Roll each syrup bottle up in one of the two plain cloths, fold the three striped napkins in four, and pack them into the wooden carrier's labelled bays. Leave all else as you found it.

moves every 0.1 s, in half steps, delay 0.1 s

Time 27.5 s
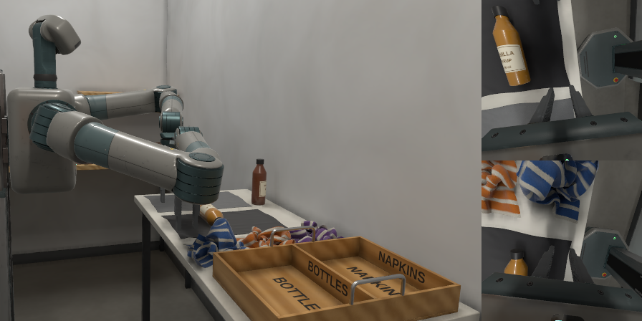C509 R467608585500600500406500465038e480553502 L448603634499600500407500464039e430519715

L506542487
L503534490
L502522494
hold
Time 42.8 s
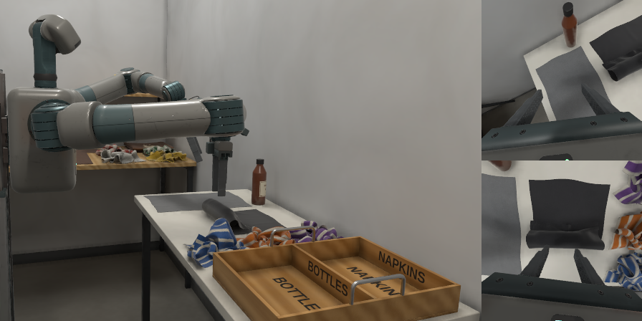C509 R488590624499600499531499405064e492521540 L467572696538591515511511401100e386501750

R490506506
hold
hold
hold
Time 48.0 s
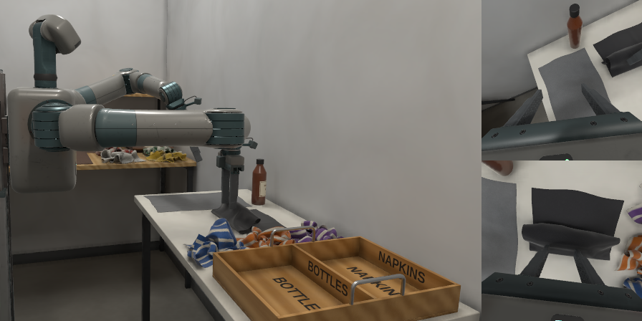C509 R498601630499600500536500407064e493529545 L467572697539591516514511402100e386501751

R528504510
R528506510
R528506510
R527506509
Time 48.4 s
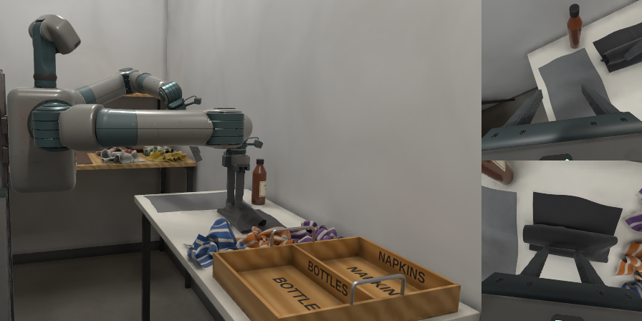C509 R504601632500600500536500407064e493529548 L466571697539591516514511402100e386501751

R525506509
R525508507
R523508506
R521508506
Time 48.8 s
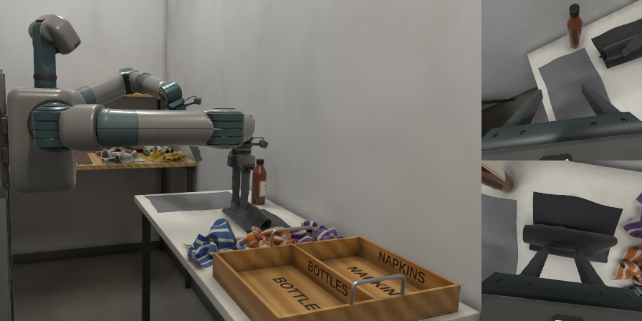C509 R508601633500600500536500407064e493529550 L466571697539591516514511402100e386501751

R519508505
R517508505
R514508504
hold
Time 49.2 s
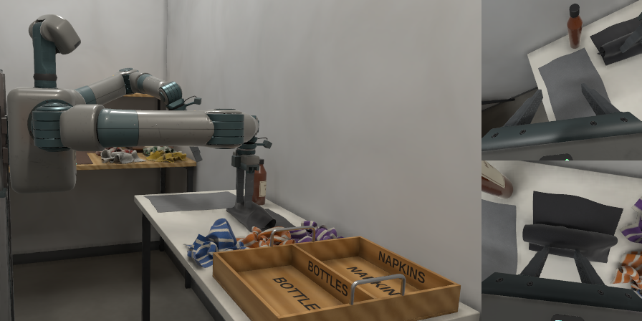C509 R511601635500600500536500407064e493530552 L466572697539591516514511402100e386501751

R504506501
hold
hold
hold
R496496499
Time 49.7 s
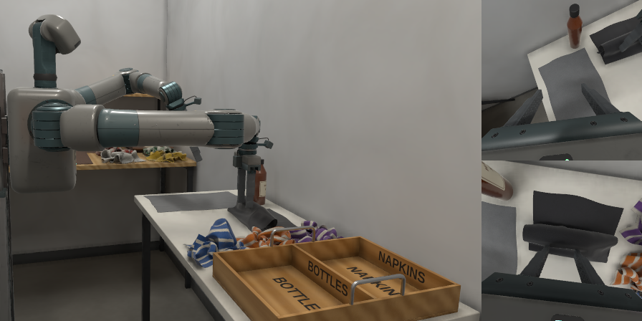C509 R511602635500600500536501407064e493530552 L466571697539591516514511402100e386501751

R495484497
R493474496
R491468496500500500503
R490476497
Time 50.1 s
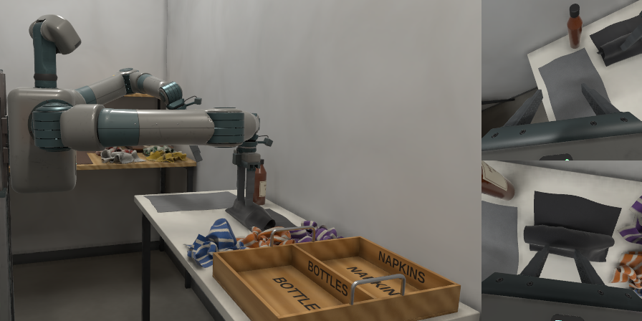C509 R511599634500600500536500407064e493529551 L467572697539591516514511402100e386501751

R492486498500502500500
R494496498502506499500
R495500497502508499500
R496500499505512497500
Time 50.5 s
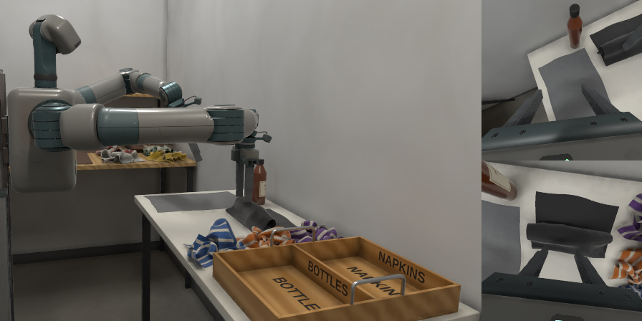C509 R510596634500600501534501406067e493527551 L466572697539591516514511402100e386501751

R496502499507516498500
R496502501509520496500
R496502501510524494503
R498502501512526495500
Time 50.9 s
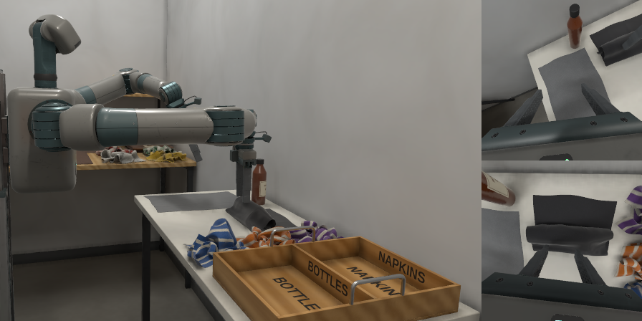C509 R509596634502600505525504403067e493527548 L466572697539591516514511402100e386501751

R498502501512528495500
R499504502514532495500
R498504501514534493500
R499504502515536491500
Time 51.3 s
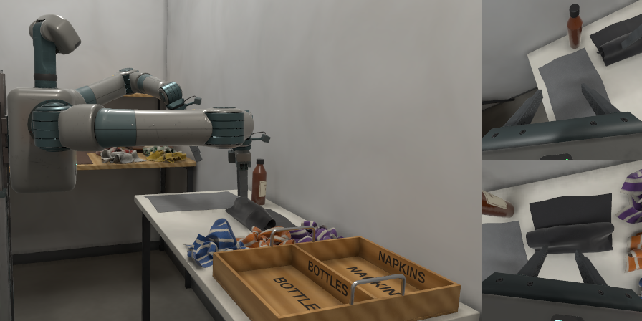C509 R509597635507599511508511401070e493528544 L466572697539591516514511402100e386501751

R499502502517538492500
R499502502517540492500
R499502502517540492500
R499504502517542492500
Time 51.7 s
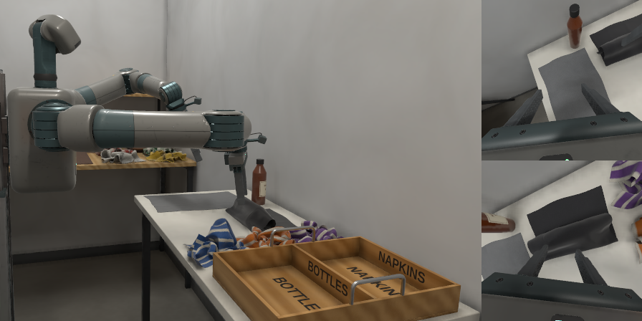C509 R509597635516597519483521404070e492530538 L466572697539591516514511402100e386501751

R499504502519542492500
R501504502519544492500
R502502501519544491500e499506489
R502502501519542491500
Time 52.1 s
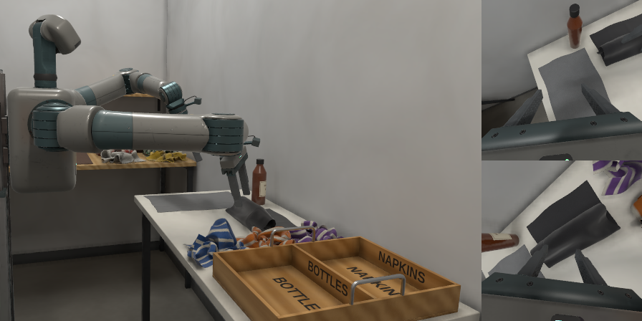C509 R510598636524594523463531412070e492532536 L466572697539591516514511402100e386501751

R500502500519542491503
R502502501517542492500
R502502501517542492500
R502502501517540492500
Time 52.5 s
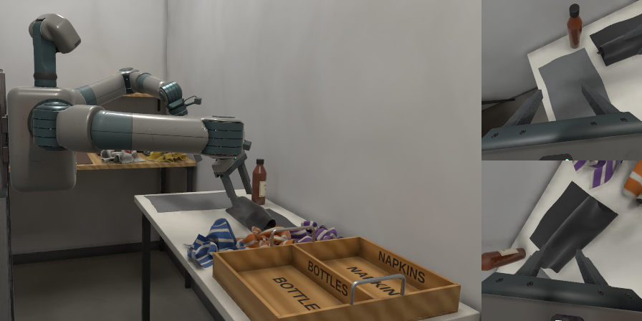C509 R510598636535590525445542428073e492533534 L466572697539591516514511402100e386501751

R501502498517538492500
R502502499515536491500
R501502498514536493500
R502502501514532493500
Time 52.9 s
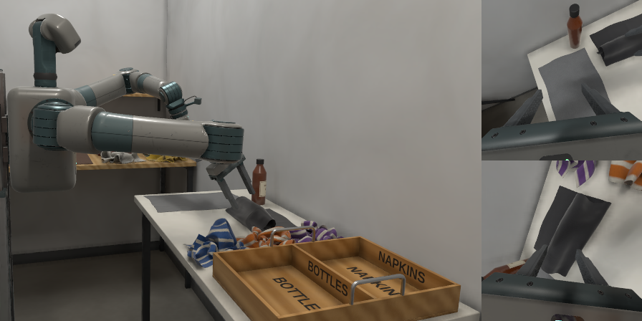C509 R511598636546586524431551448073e492537536 L466572697539591516514511402100e386500751

R501502498512530493503
R501502498512528495500
R501500498510526494500
R501500498509522496500
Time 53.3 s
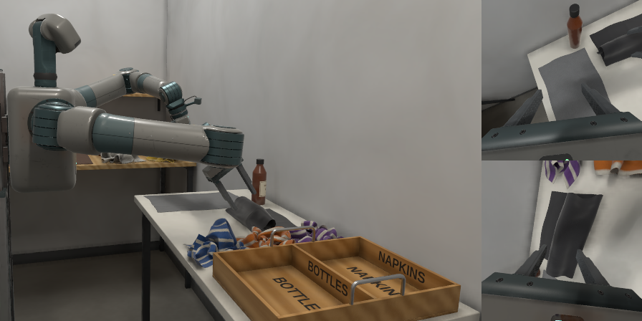C509 R511598636552582522426557465076e492540538 L466572697539591516514511402100e386500751

R501502498507516496500
R501502498505510497500
hold
hold
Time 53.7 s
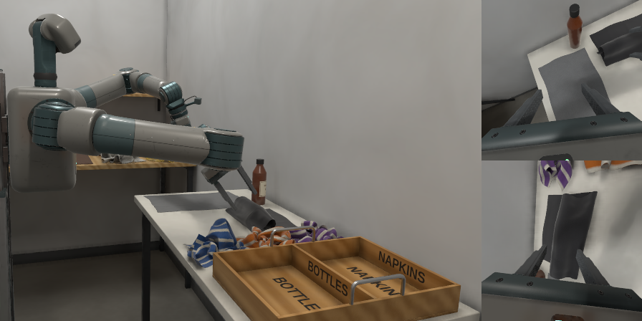C509 R512598636555581520424559472076e492542539 L466572697539591516514511402100e386500751

hold
R502506501499500502500
R508512502499500502497
R513518506499500504500
R517520507497498503500
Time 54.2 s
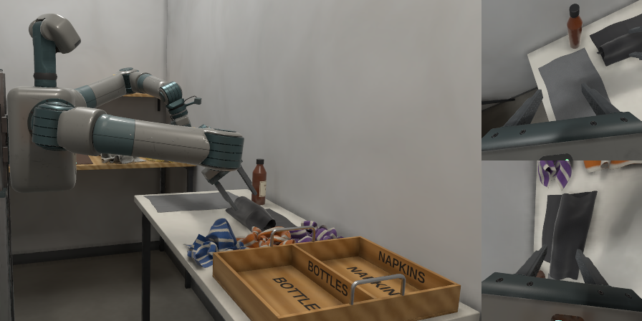C509 R512600636555581520424558472073e492542540 L466572697539591516514511402100e386500751

R519522507498498506500
R519522505498498506497e501498504
R517520505e501500504
R514516504499498502500 Le499492496
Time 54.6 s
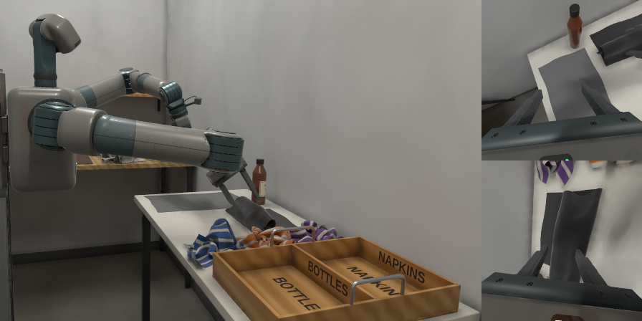C509 R516603637552583519422555471070e492543540 L466572697539591516514511402100e386501751

R508510502499498502500
R502504501
hold
hold
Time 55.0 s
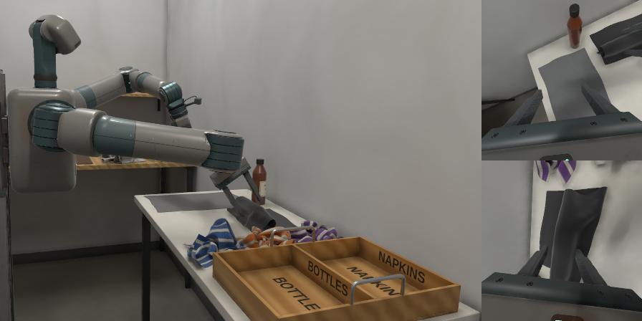C509 R517605638551584519422554470070e492543541 L466572697539591516514511402100e385500750

R500502500
R500504500
R502506501
R502508501
R504508501
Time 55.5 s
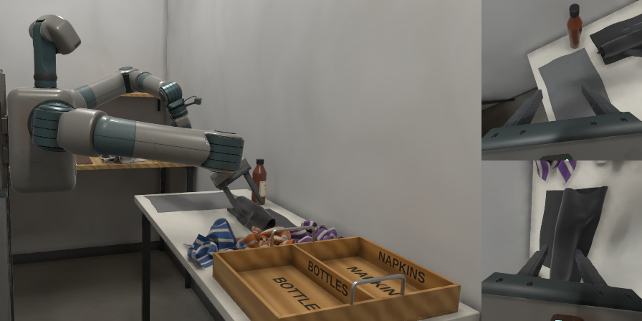C509 R518605638551584519422554470070e492543541 L466572697539591516514511402100e385499750

R504508501
R504508501
R504508501
R502508501
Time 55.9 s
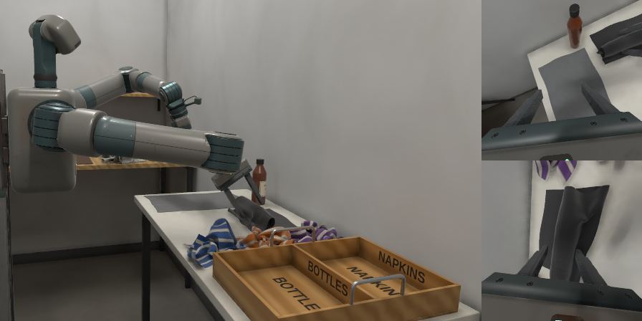C509 R519607638551584519422554470070e492544541 L466572697539591516514511402100e385499750

hold
hold
R496506499500500500496
R494508498
R492510498500500500496
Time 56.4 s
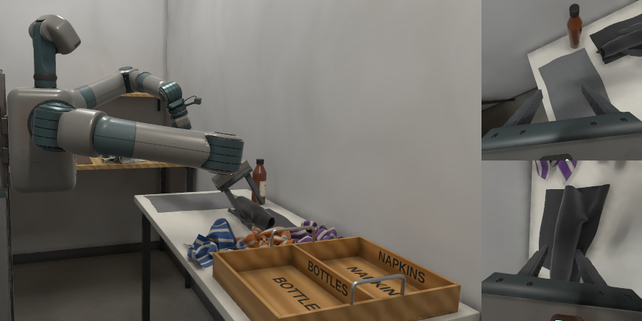C509 R519607638551584519422554470066e492544541 L466572697539591516514511402100e385499750

R491508496
R493508496500500500496
hold
R499504498500500500496
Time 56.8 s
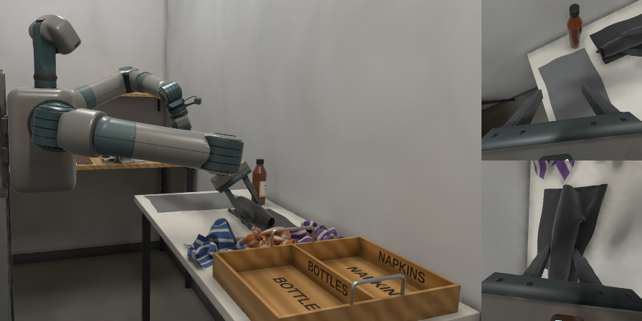C509 R518608638551584519422554470057e492545541 L466572697539591516514511402100e385499750

hold
R498504499500500500496
hold
R498504499500500500496
R493504496
R485504494
R474504489
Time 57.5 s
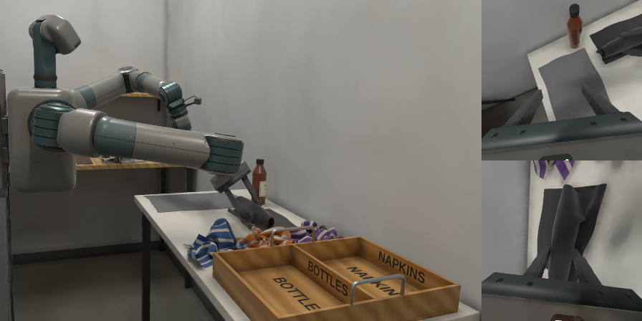C509 R517608638551584520422555470056e492545541 L466572697539591516514511402100e385499750

R464506486
R457506482
R449506480
R444506477
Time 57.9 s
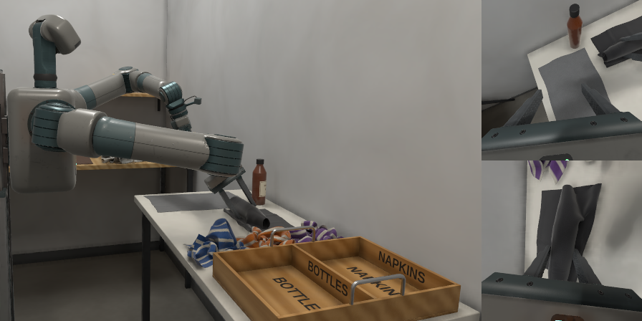C509 R512608636551584520422555470056e492545539 L466572697539591516514511402100e385499750

R440506476
R436506475
R434506474
R434506474
